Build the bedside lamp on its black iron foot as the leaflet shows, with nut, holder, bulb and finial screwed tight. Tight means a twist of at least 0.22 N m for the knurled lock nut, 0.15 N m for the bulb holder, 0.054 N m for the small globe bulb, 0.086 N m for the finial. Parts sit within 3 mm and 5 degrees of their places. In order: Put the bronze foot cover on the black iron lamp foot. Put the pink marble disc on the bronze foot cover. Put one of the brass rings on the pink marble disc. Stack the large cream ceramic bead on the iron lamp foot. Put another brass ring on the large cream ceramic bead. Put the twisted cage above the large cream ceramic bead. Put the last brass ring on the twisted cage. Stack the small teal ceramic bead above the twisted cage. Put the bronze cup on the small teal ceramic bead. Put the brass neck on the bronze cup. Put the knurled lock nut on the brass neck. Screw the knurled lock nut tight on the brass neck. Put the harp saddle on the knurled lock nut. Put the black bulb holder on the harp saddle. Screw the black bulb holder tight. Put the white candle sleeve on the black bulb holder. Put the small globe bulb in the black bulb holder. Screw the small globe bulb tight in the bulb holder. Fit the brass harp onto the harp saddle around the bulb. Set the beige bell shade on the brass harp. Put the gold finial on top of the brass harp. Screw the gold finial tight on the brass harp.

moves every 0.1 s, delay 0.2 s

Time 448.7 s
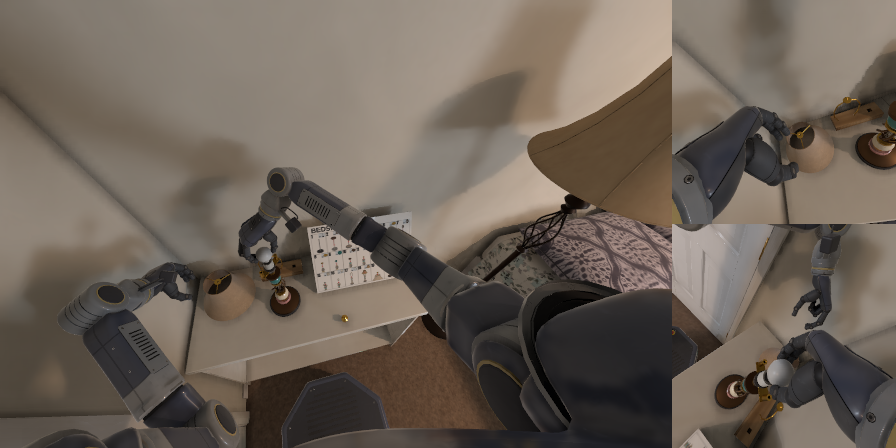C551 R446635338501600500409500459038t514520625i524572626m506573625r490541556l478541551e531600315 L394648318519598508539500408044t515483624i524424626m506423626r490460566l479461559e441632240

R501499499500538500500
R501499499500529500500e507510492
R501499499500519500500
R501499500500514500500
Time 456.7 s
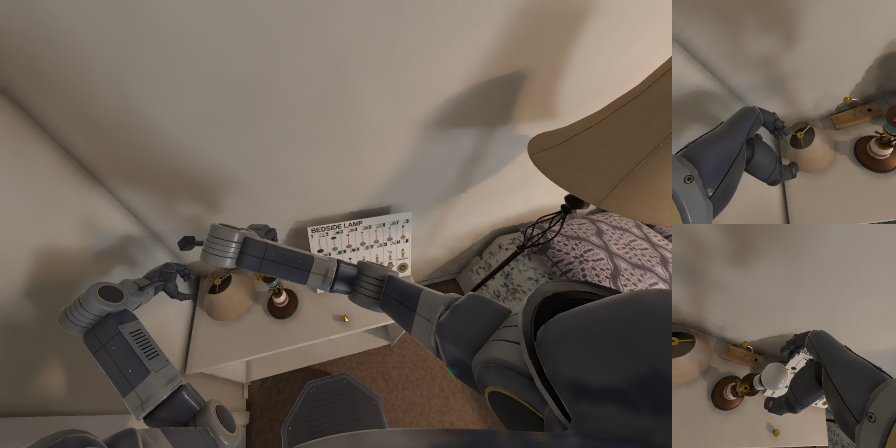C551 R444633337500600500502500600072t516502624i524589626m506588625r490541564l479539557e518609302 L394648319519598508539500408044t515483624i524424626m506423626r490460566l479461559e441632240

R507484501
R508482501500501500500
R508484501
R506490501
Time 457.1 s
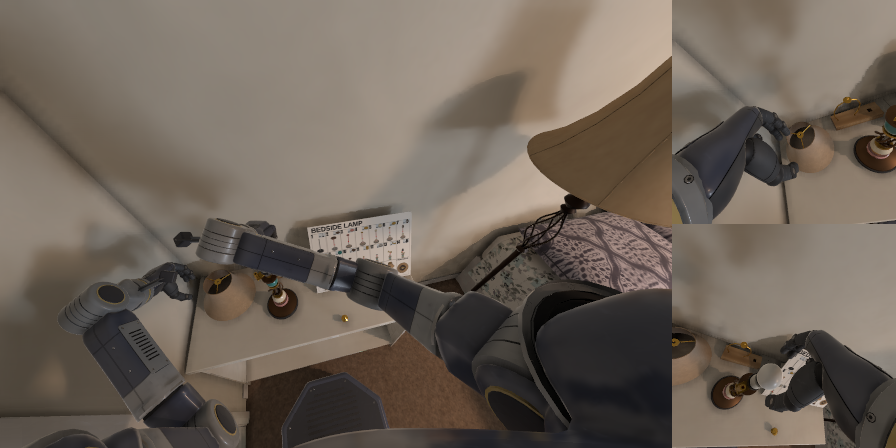C551 R445629337500600500502500600070t516504625i524589626m507589626r490541566l478539559e517608303 L394648319519598508539500408044t515483624i524424626m506423626r490460566l479461559e441632240

R503495500
R502498499
hold
hold
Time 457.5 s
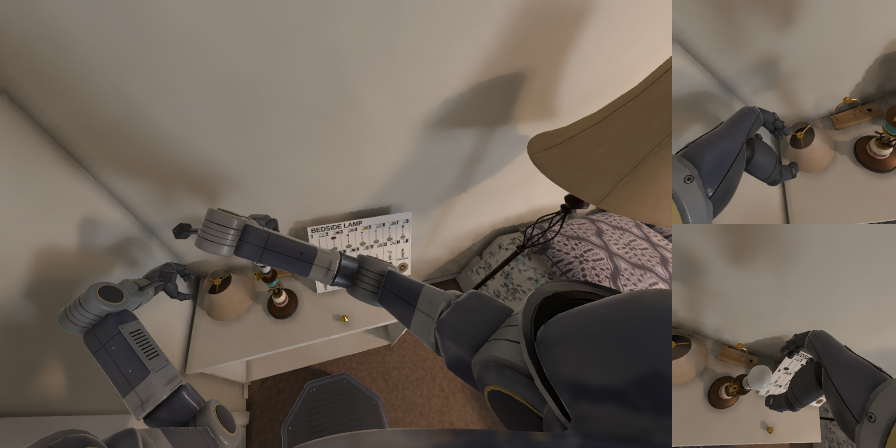C551 R447624337500600500503500600070t516504625i524589626m507589626r490541566l478539559e517607304 L394648319519598508539500408044t515483624i524424626m506423626r490460566l479461559e441632240

hold
hold
hold
R502500499
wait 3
Li500498500m500501499
Lt500507502i498491502m499510495
Lt500517502i495481501m499525479
Lt500525500i495478499m500531460
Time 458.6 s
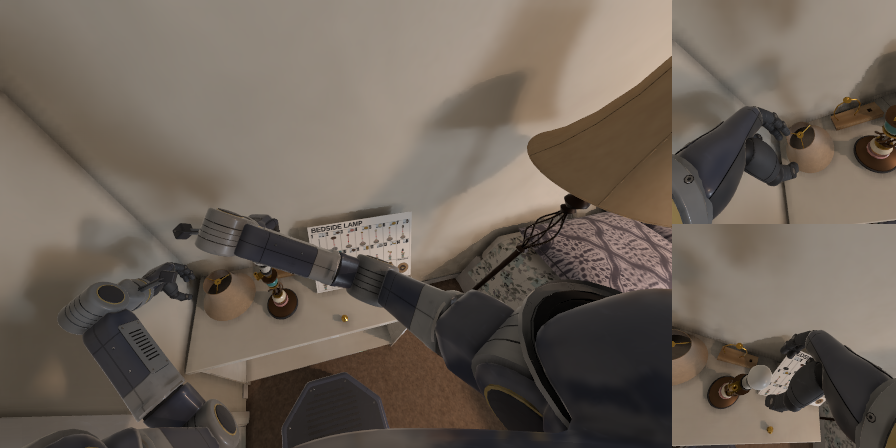C551 R447624337500600500503500600070t516504625i524589626m507589626r490541566l478539559e517607304 L394648319519598508539500408044t515483624i524424626m506423626r490460566l479461559e441632240

Lt501522497i494480496m501520461
Li495488497m501509474
Li497494498m501501488
Lm500501494
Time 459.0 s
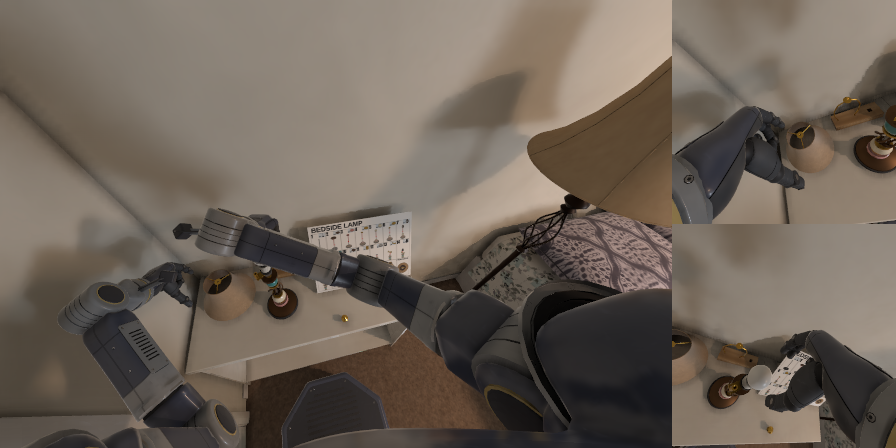C551 R447624337500600500503500600070t516504625i524589626m507589626r490541566l478539559e517607304 L394648319519598508539500408060t515503625i519403626m505453595r490460566l479461559e441632240

Lm500500496
R506502500500498503500 L504501502t500487501i500506501
R513506501500495508500e525514498 L508504507501501499500t500482502i500512501
R519512502500493512500 L514509515501502497500i500511500
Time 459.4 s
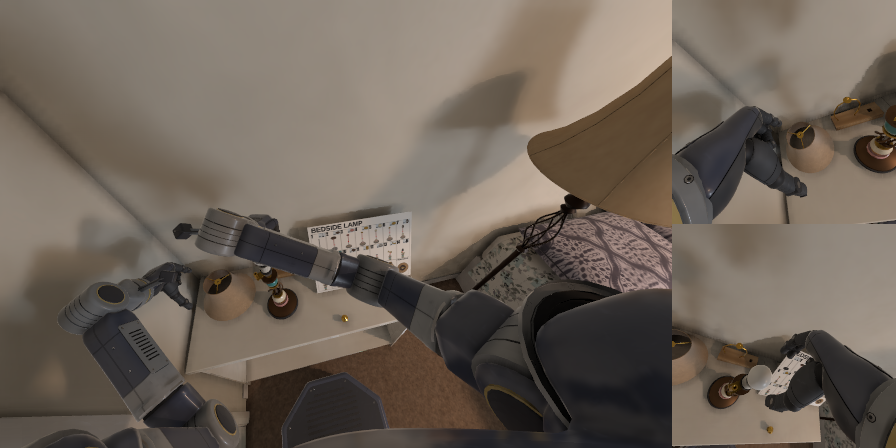C551 R447624337500600500503500600070t516504625i524589626m507589626r490541566l478539559e517607304 L394648319519598508539500408070t516512623i515397625m506457575r490460566l479461559e441632240

R523518503499492514500 L519513523502503495500t500486500
R524525504499492515500 L523516529502503495500t499488500i499507499
R524531504499491516500 L525519531502503494500t499488500i499511500
R523537503498491516500 L526520532503503494500t500490500i500512500
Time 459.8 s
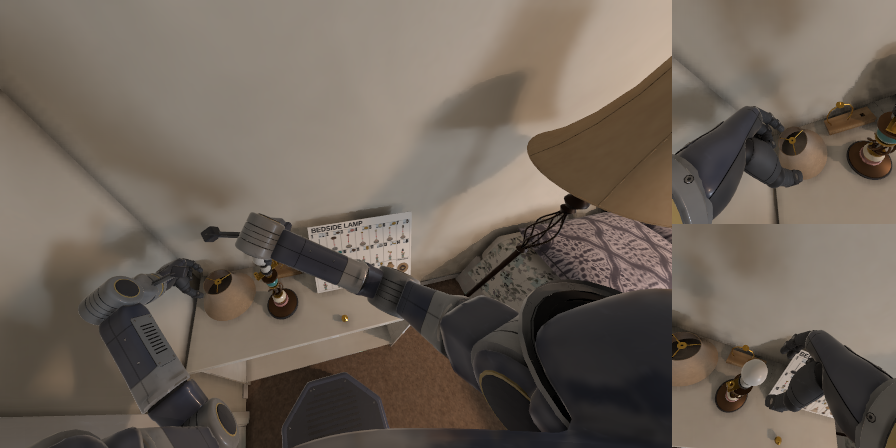C551 R454629339484599498493501600070t516504625i524589626m507589626r490541566l478539559e532617299 L399652325524597509536500407045t516494625i515410626m506457575r490460566l479461559e441632241

R522543502497492516500 L526520533503503494500t500498500i500512500
R522545503497492515500 L526520532503503494500t500499500i500505500
R521544504497492515500 L525520533503503494500t500498500i500505500
R518538504498494513500 L525520533503503494500
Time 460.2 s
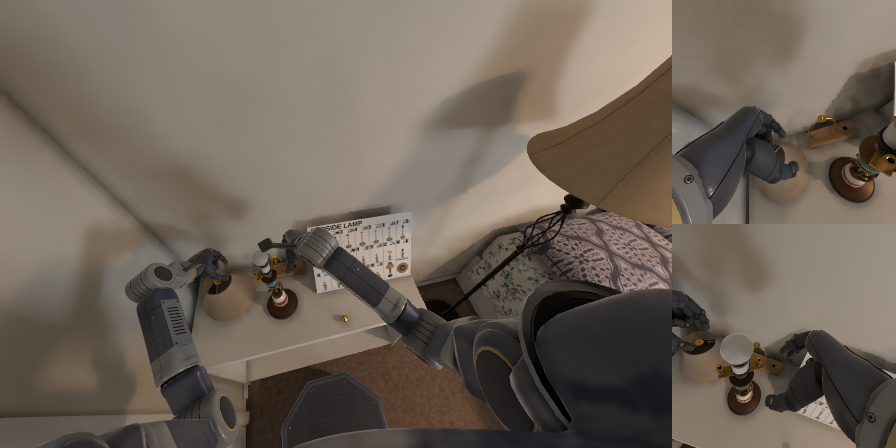C551 R461643340465593493481501598070t516504625i524589626m507589626r490541566l478539559e548629277 L409660338532594510532499405028t515482625i515421625m506457575r490460566l479461559e439631245

R514528503498496509500 L526520533502503494500i501505499
R509516501499497505500 L524520532502503494500t501490498i502512498m500500497r500499498l500500499
R504506500 L521520530502503495500t500499500i500501500m500499500r500499500l500500501
R501501499 L515520524502502496500i499497501
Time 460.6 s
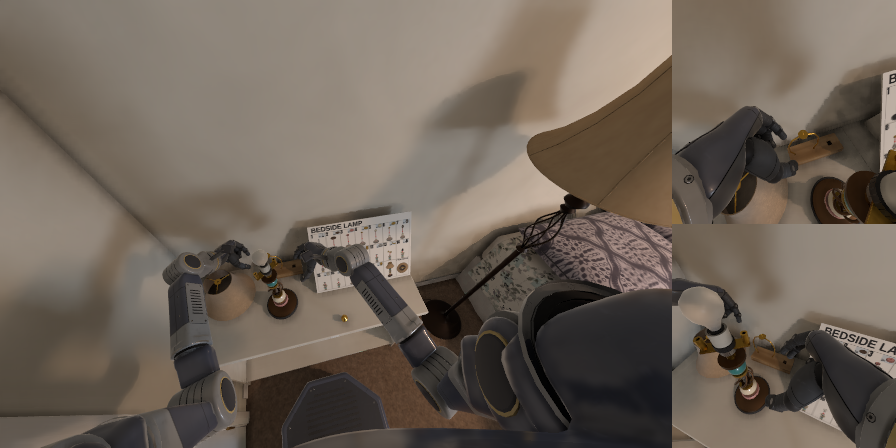C551 R470661342447583483471500596070t516504625i524589626m507589626r490541566l478539559e550632262 L421670355543590511527499404023t515480625i515428625m506457574r490460566l479461559e438629253

L507518517m500500502r500500501
L502512510
L500505504
L500501501
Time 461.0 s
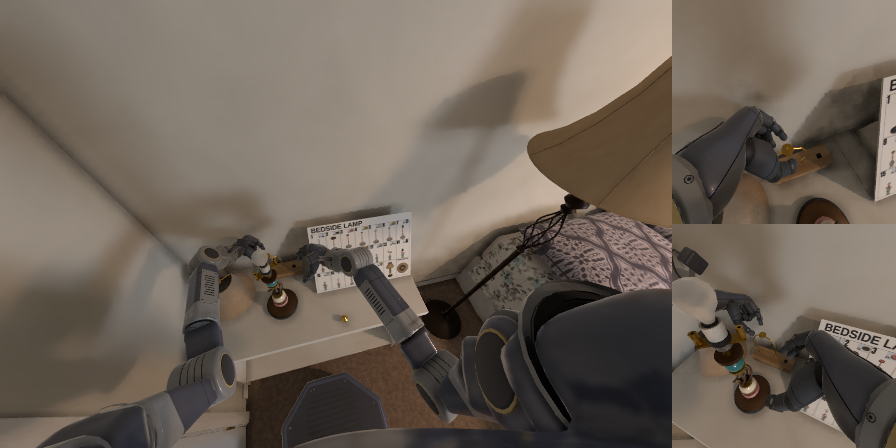C551 R471663342445582483469500595070t516504625i524589626m507589626r490541566l478539559e550632261 L428679366549587511523499403021t515478624i515428626m506456574r490459566l479461560e436625262

hold
hold
hold
hold
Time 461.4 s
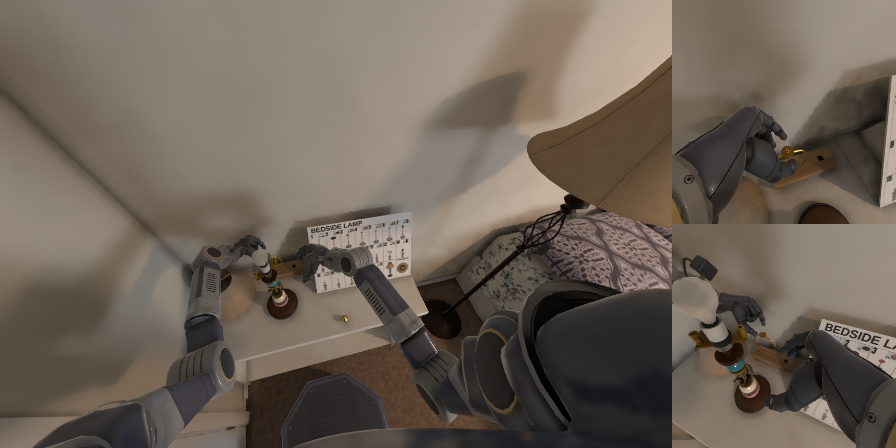C551 R471663342446582483469500595070t516504625i524589626m507589626r490541566l478539559e550632261 L428680367548587512524500403021t515478625i515428626m506457575r490459566l479461560e435625264

hold
R500499499
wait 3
R500500499 L500505501
L499510504
L499513504
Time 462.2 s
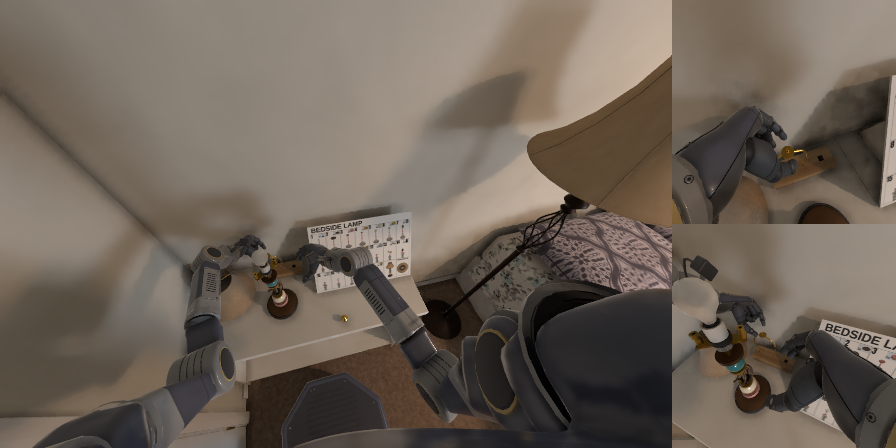C551 R470663342446582483469500595070t516504625i524589626m507589626r490541566l478539559e550632261 L428681368548587512524500403021t515478625i515428626m506457575r490459566l479461560e435625264

L499514503
L500514501
L500512499
L500508499
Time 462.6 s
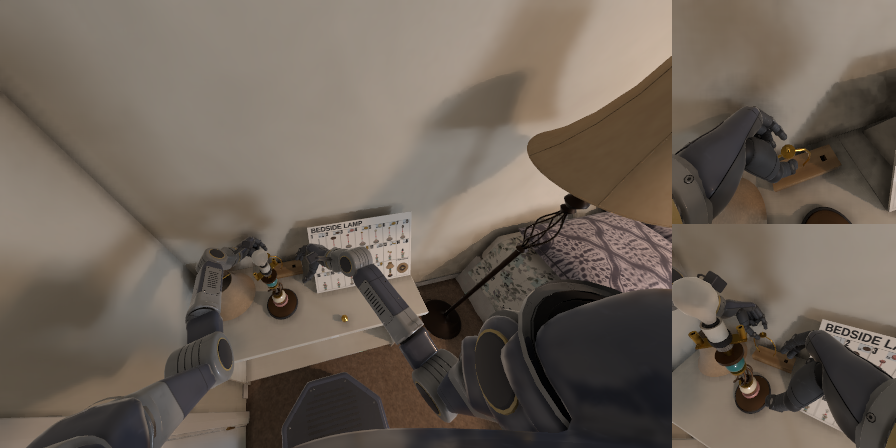C551 R470663342446582483469500595070t516504625i524589626m507589626r490541566l478539559e550632261 L428687369549587511524500403021t515478625i515428626m506457575r490459566l479461560e434623268

hold
hold
hold
hold
Lt500494500i500506500
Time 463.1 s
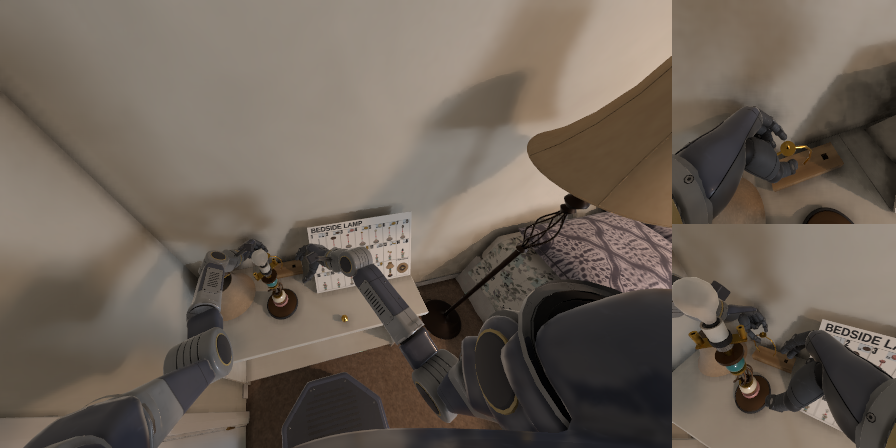C551 R470663342446582483469500595070t516504625i524589626m507589626r490541566l478539559e550632261 L428690370548587512524500403021t515478625i515428626m506457575r490459566l479461560e434622269

hold
Lt500494500i500506500
Lt500495500i500506500
Lt500495500i500506500
Lt500497499i500504499m500500499l500500499
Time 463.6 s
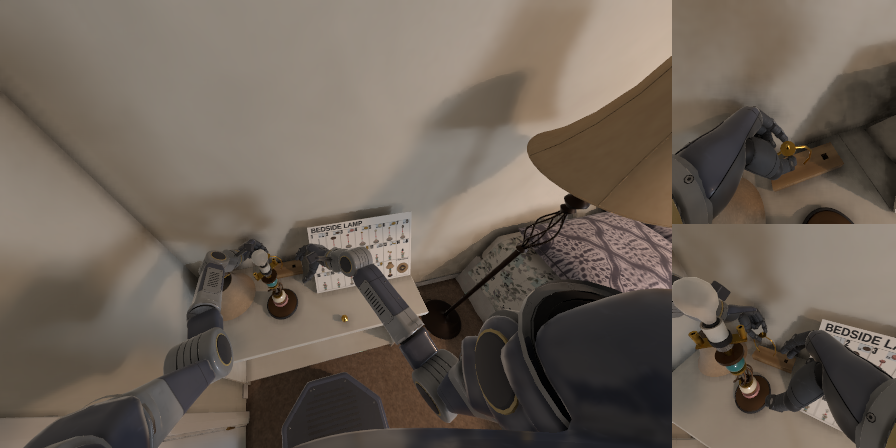C551 R470663342446582483469500595070t516504625i524589626m507589626r490541566l478539559e550632261 L428690370548587512524500403013t515473625i515433626m506457575r490459566l479461560e434622269

Lt501493498i501507498m500500497r500500497l500500498
L501500499l501500497
L500497499t500490498i501509498m500500497r500500497
L500490499t500491498m500500497r500500497l501499498
L501485499m500500497r500500497l500500498
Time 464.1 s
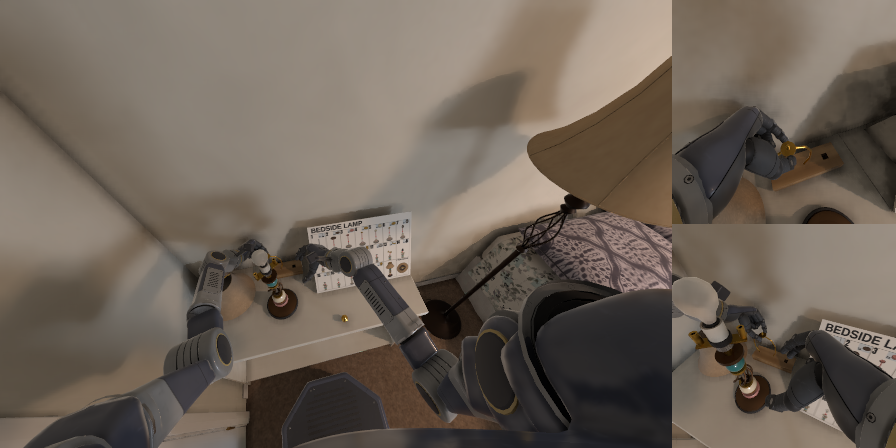C551 R470663342446582483469500595070t516504625i524589626m507589626r490541566l478539559e550632261 L428690370548587512524500403011t515472625i515435626m506456572r490459564l478461558e434622269

L501484499
L500483499m500500497r500500497l500500498
L501482499
L500478498
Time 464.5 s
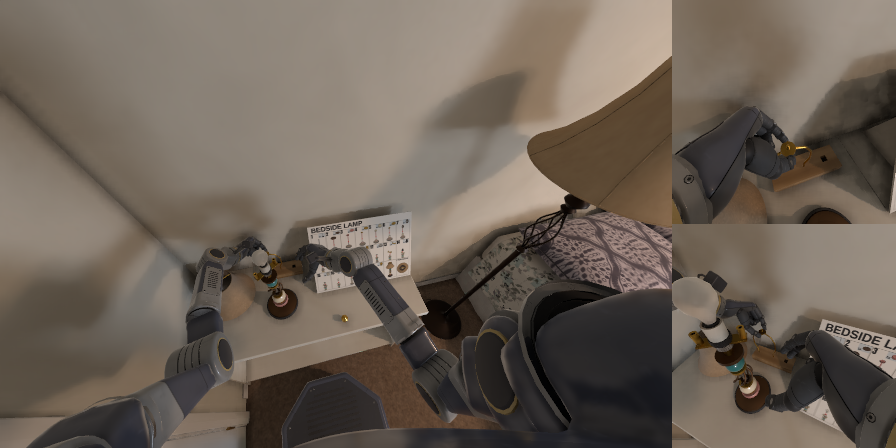C551 R470663342446582483469500595070t516504625i524589626m507589626r490541566l478539559e550632261 L428685370548587512524500403011t515472625i515435626m506456569r490460561l479460556e434623267

L499470497m500499498r500499499l500499498
L495464489500498500500
L489464476500495500500
L485464468500492499500
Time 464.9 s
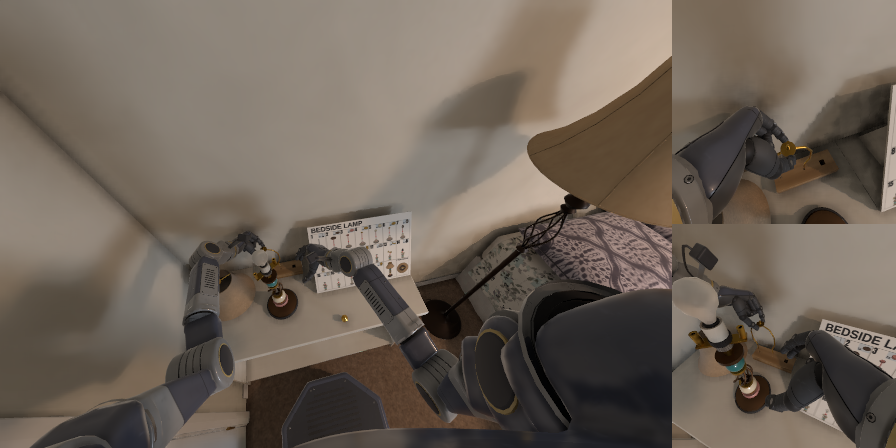C551 R470663342446582483469500595070t516504625i524589626m507589626r490541566l478539559e550632261 L427677369548587512524500403011t515472625i515435626m507456567r490460559l478460554e435624265

L486462466500491499500
L490459469500490500500
L495456473500489500500
L501454477500489499500
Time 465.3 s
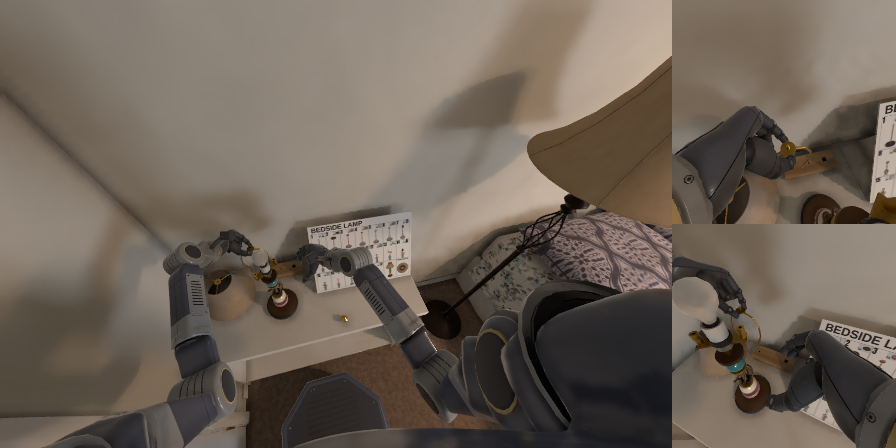C551 R470663342446582483469500595070t516504625i524589626m507589626r490541566l478539559e550632261 L422661359547587517533500406012t515472625i515435626m507455566r490459559l478459553e438629254

L506452482499488499500
L510451487499487500500
L514450491500488500500
L517450494500488500500
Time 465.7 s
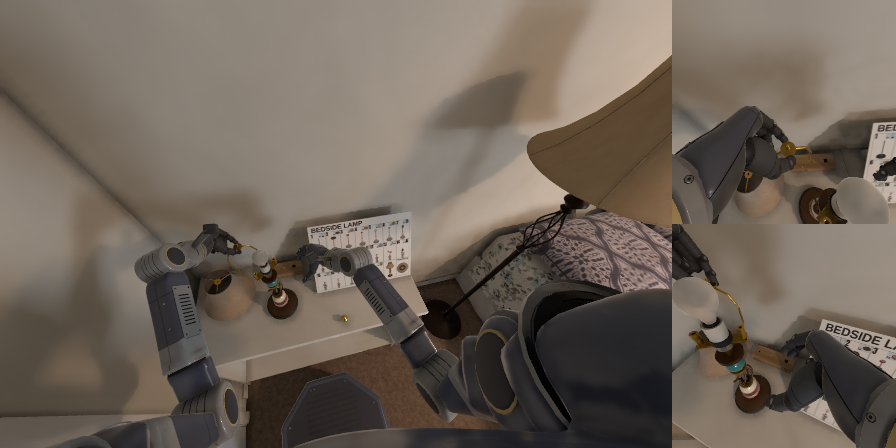C551 R470663342446582483469500595070t516504625i524589626m507589626r490541566l478539559e550632261 L421639348543587526551500414012t514472625i515435626m507455566r490459559l478459552e440630248

L518451497500488500500
L518458497500489500500
L518468496500492500500
L517480493500495500500
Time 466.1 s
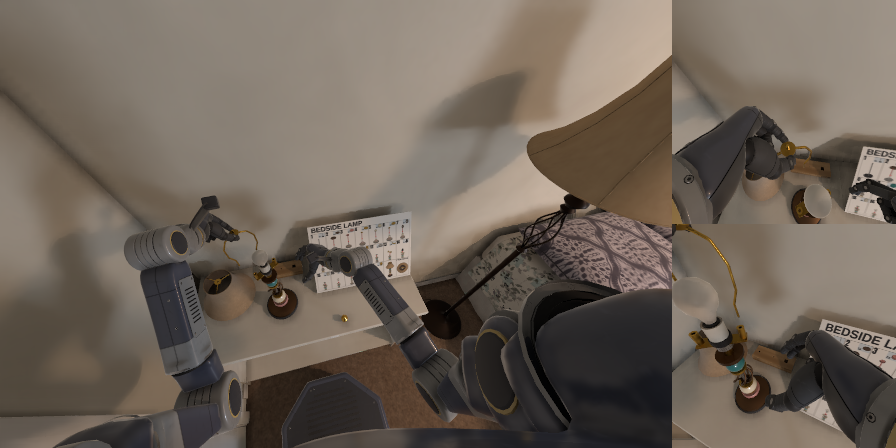C551 R470663342446582483469500595070t516504625i524589626m507589626r490541566l478539559e550632261 L426620345538587533565500424012t514472625i515435626m507455566r490459559l478459552e441629254

L515491489
L514498487
L514502487
L510502489
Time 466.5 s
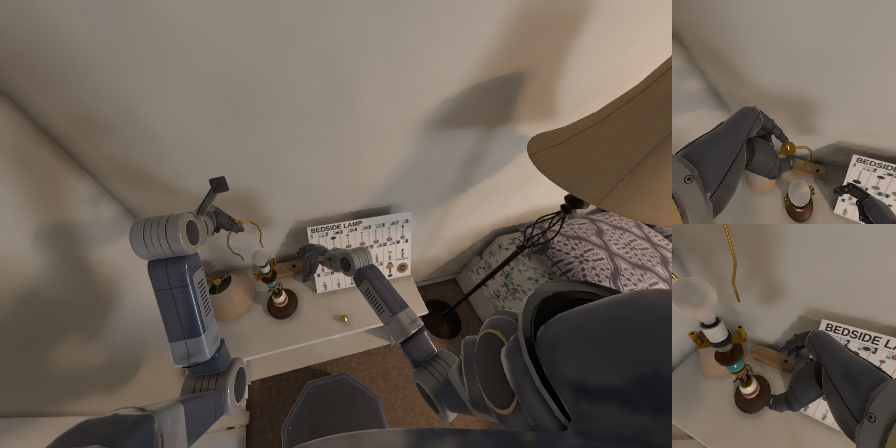C551 R470663342446582483469500595070t516504625i524589626m507589626r490541566l478539559e550632261 L434609342534587537573501432012t514472625i515435626m507455566r490459559l478459552e442627258

L506501494
L503500498499500499500
hold
L500499499500500500500
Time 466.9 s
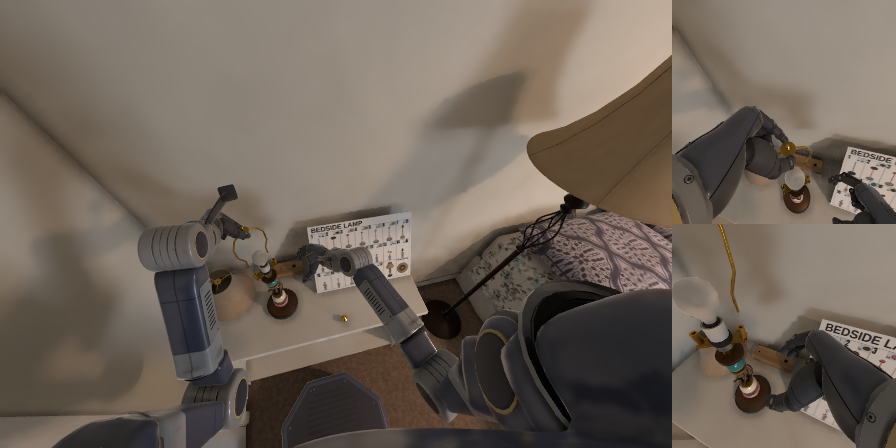C551 R470663342446582483469500595070t516504625i524589626m507589626r490541566l478539559e550632261 L438609339534587537573501432012t514472625i515435626m507455566r490459559l478459552e443629255

hold
hold
hold
hold
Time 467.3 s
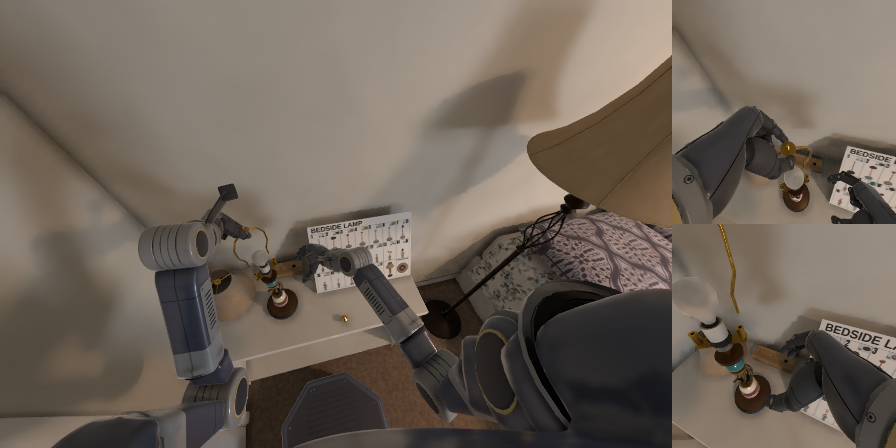C551 R470663342446582483469500595070t516504625i524589626m507589626r490541566l478539559e550632261 L439609339534587536573500432012t514472625i515435626m507455566r490459559l478459552e443629255

L500500499
L500500498
Lt502492498r500499499
hold
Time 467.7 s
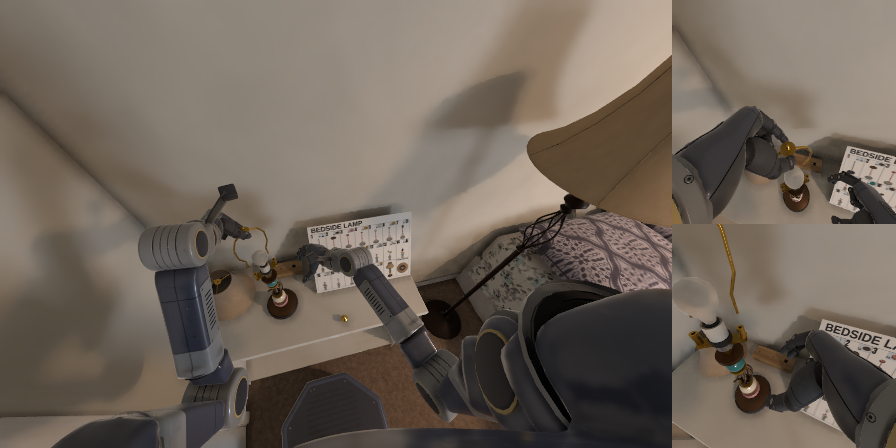C551 R470663342446582483469500595070t516504625i524589626m507589626r490541566l478539559e550632261 L439609339534587536573500432012t514472625i515435626m507455566r490459559l478459552e443629255

L500499499
hold
L503499497500499500500
L508499493500497500500
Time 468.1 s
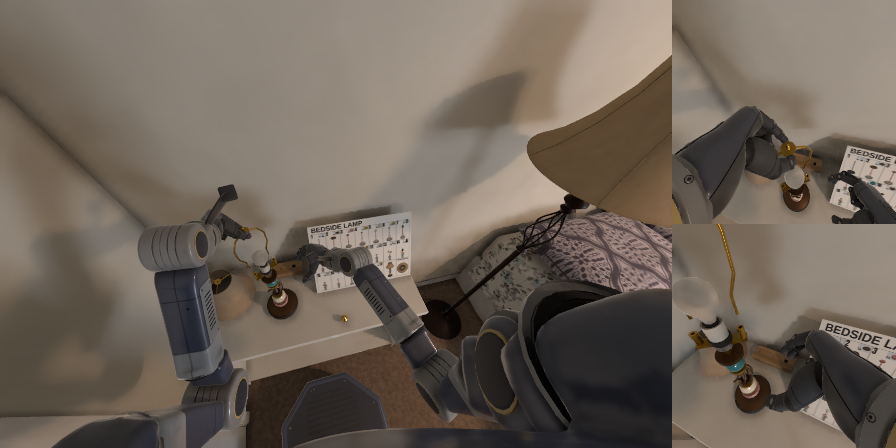C551 R470663342446582483469500595070t516504625i524589626m507589626r490541566l478539559e550632261 L438610338534587536573500432012t515472625i515435626m507455566r490458558l478459552e443629255

L511500490500495500500
L510501491500496500500
L507503494500498500500
R500499499 L503505497499499500500
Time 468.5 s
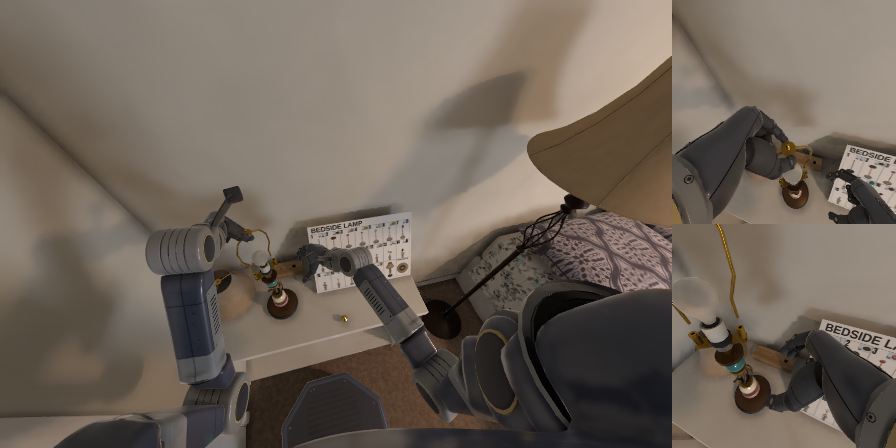C551 R470663342446582483469500595070t516504625i524589626m507589626r490541566l478539559e550632261 L441610336533587538576500435012t515472625i515435626m507455566r490458558l478459552e444629253

L500506498
L500506499
L500504499
L501502498
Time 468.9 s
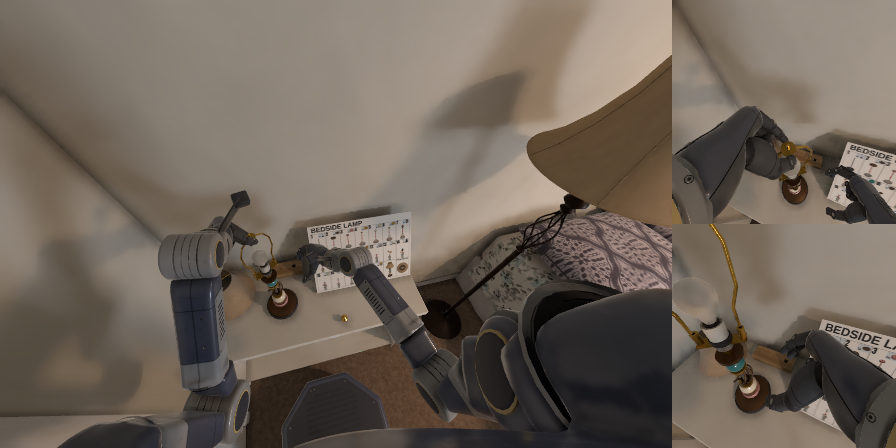C551 R470663342446582483469500595070t516504625i524589626m507589626r490541566l478539559e550632261 L443612335532587538577499437012t516472625i515435626m507455566r490458558l478459552e444630251

L501501498
L500501499t499492498
hold
hold
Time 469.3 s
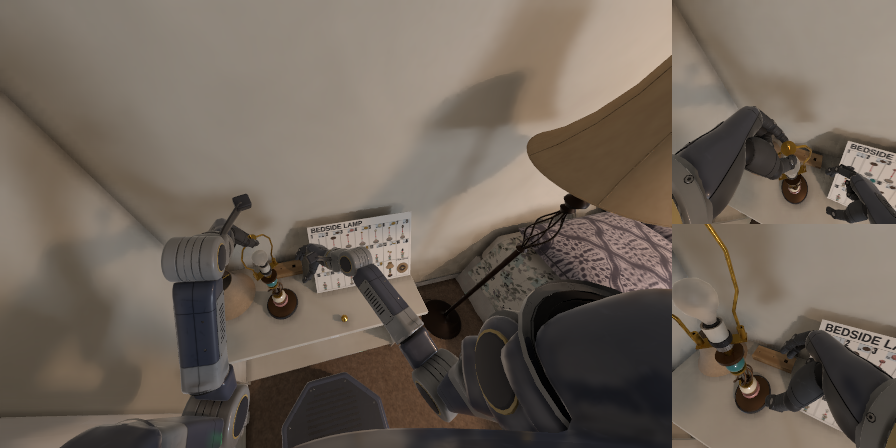C551 R470663342446582483469500595070t516504625i524589626m507589626r490541566l478539559e550632261 L443613335532587538577499437011t516472624i515436626m507455566r490458558l478459552e444630250

hold
hold
L501499499501500500500
hold
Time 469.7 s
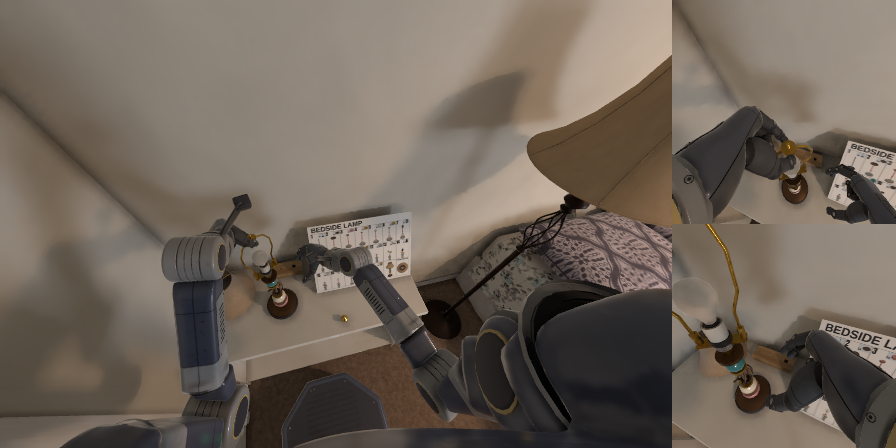C551 R470663342446582483469500595070t516504625i524589626m507589626r490541566l478539559e550632261 L443614335532587537577499437011t515471624i515436626m507455565r490458558l478459552e444630249

hold
L500495498
L499490499
L497489501
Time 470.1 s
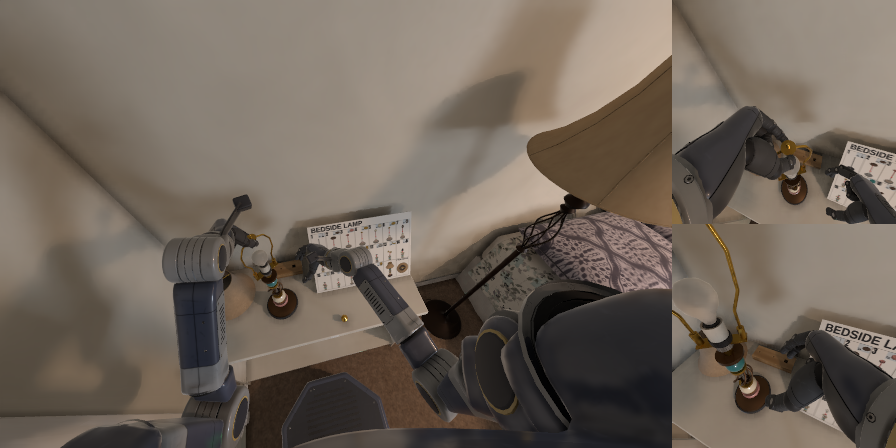C551 R470663342446582483469500595070t516504625i524589626m507589626r490541566l478539559e550632261 L443614335532587538577499437010t515471624i515436626m507455565r490458558l478459552e444630249

L495491503
L492495506
L490498507
L493500504t500498500i500502499
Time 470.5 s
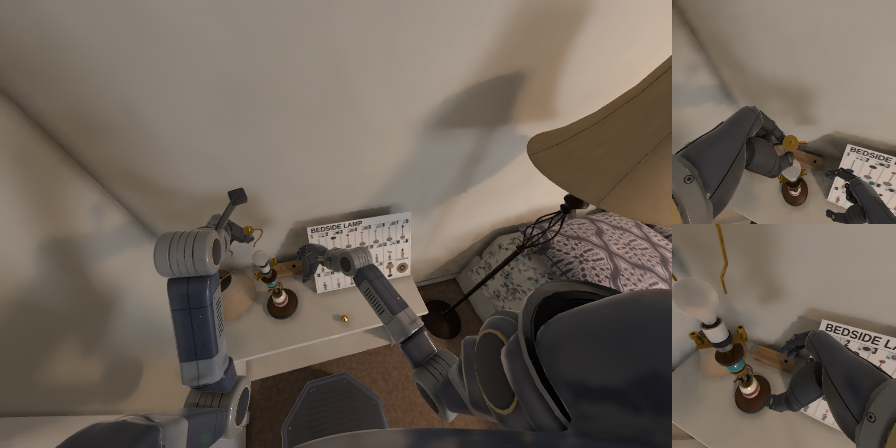C551 R470663342446582483469500595070t516504625i524589626m507589626r490541566l478539559e550632261 L441610336532587538577499437001t515465623i516443624m507455565r490458558l478459552e444629254

L497500501
Lt500500502i500500502m500501509r500502508l501502507
Lt500500502i500498502
Lt500499501i500500501
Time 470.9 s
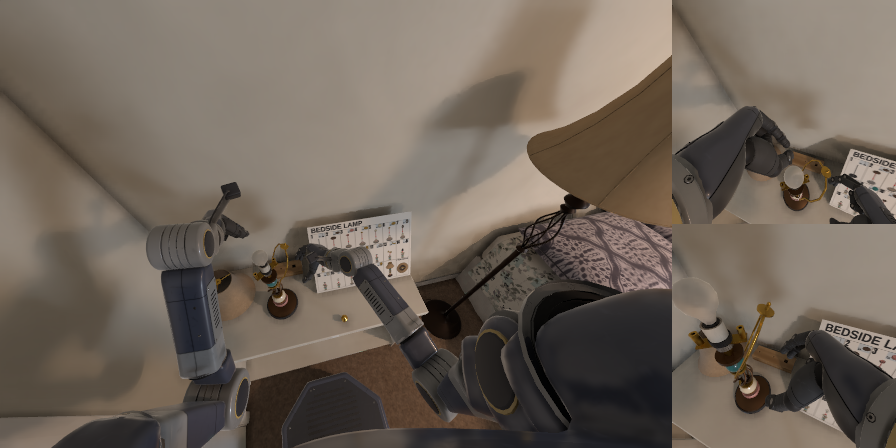C551 R470663342446582483469500595070t516504625i524589626m507589626r490541566l478539559e550632261 L438610338532587538577499437000t515463623i516445623m507455565r490458558l478459552e444629255

Lt500496500i500505500
Lt500495500i500504500
Li500505500
Lt500498500i500502500
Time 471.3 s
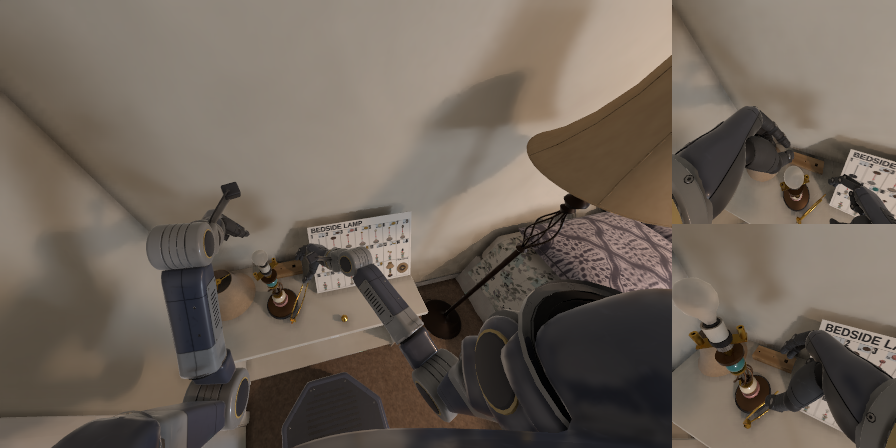C551 R470663342446582483469500595070t516504625i524589626m507589626r490541566l478539559e550632261 L438609338532587538577499437000t515462624i516444626m507456574r490460566l479461559e443629256

Lt500495498i501507498m500500499r500500499l500500499
Lt501492497i502509497m500500497r500500497l500500497
Lt500495498i501507498
Lm500500497r500500497
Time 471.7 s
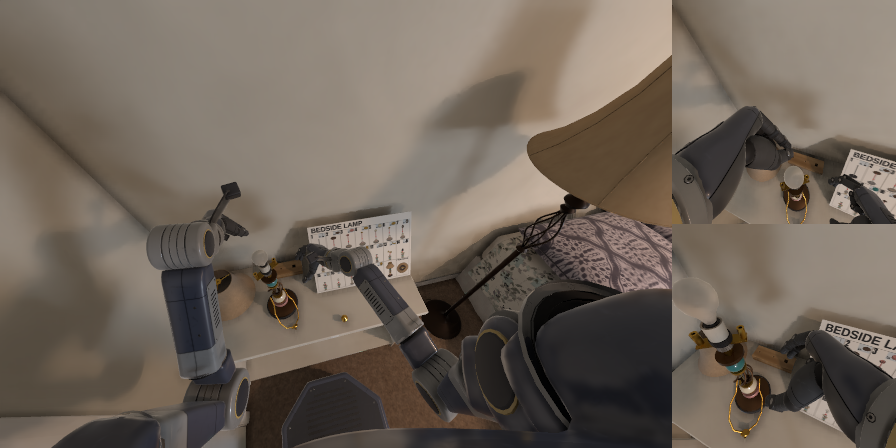C551 R470663342446582483469500595070t516504625i524589626m507589626r490541566l478539559e550632261 L438610338532587538577499437000t515460625i516447626m507456574r490460566l479461559e443629255

Lm500500497r500499498l500499498
Li501505499m500500497r500499498
hold
Lt501495499
Li501503499
Lt500496499i500502500m500500501
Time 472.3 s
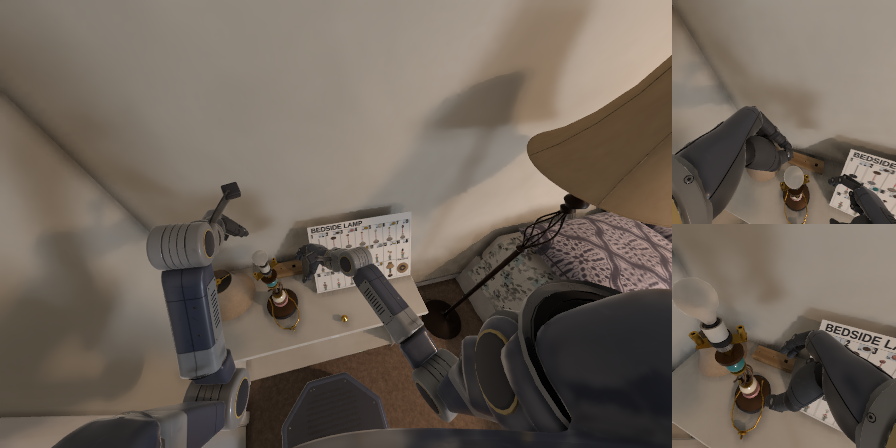C551 R470663342446582483469500595070t516504625i524589626m507589626r490541566l478539559e550632261 L438610338532587538577499437000t515461625i517450625m507456568r490459561l478460555e443629255

Lt500496499i500500499m500500502r500500501l501500501
Lt500495498i500502499m500500503r500500502l501500502
Lt501494498i501504499m500500501r500500501l500500501
Lm500500499
Li501504499r500500499l500500499
